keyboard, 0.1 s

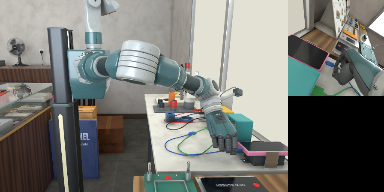R 278 326 606, 21 98 0, 3 0 -100, 0, tips 17 39 106, 19 53 108, 7 44 69, -10 40 61, -21 39 55. Base. Camera 358, 0 22 97, 100 -1 0

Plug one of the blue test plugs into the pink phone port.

> d2 w1 thumb 0 -1 1 index 0 1 1 little -1 1 0
